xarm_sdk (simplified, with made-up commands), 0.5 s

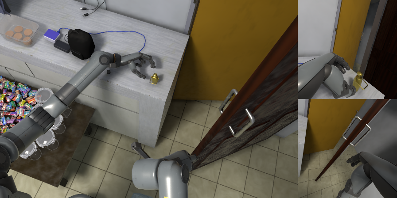R 574 12 1043, 0 0 -100, 100 0 0, 96, tips 17 -13 122, 29 106 124, 6 107 125, -13 40 67. L 701 464 870, 48 -67 -57, -88 -41 -25, 48, tips 17 -15 124, 26 -79 125, 6 -79 125, -13 -40 67. Camera 393 -96 1904, 22 37 -90, 90 -43 4
right.set_servo_cartesian([573.5, 12.4, 1043.3, -180.0, 0.0, 90.1])
right.set_gripper_position(850)
right.move_thumb(16.8, -13.0, 121.8)
right.move_index(29.1, 105.9, 123.5)
right.move_middle(5.6, 107.0, 124.6)
right.move_ring(-13.1, 40.3, 66.9)
left.set_servo_cartesian([701.2, 464.2, 870.4, -156.5, -51.6, -83.7])
left.set_gripper_position(426)
left.move_thumb(16.6, -14.6, 123.6)
left.move_index(26.5, -79.0, 124.7)
left.move_middle(5.6, -79.3, 124.7)
left.move_ring(-13.1, -40.4, 67.2)

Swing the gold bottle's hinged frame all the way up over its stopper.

right.set_servo_cartesian([573.8, 12.2, 1043.1, -180.0, 0.0, 90.1])
right.move_thumb(16.8, -12.7, 121.9)
right.move_ring(-13.0, 40.2, 67.0)
left.set_servo_cartesian([706.7, 451.6, 858.4, -156.4, -51.6, -83.6])
left.set_gripper_position(364)
left.move_thumb(17.1, -20.2, 123.1)
left.move_index(26.4, -75.7, 124.2)
left.move_middle(5.6, -76.8, 124.3)
left.move_ring(-13.1, -40.4, 65.7)
